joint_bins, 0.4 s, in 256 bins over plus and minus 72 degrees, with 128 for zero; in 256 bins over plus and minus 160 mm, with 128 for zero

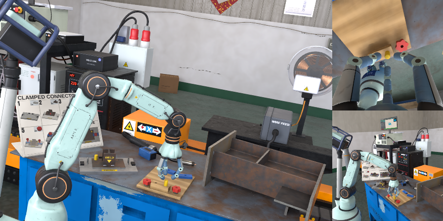R joints 47 7 101 9 64 91, 301 -311 983, 0 0 -100, -78 -62 0, 34, tips 0 -25 147, 21 12 147, -22 12 146. Torso joints 155. Base. Camera -982 -718 1624, 91 32 -26, 36 -92 13

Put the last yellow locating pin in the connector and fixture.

127 130 132 128 121 128 61 128 128 128 128 128 128 128 128 128 128 128 128 128
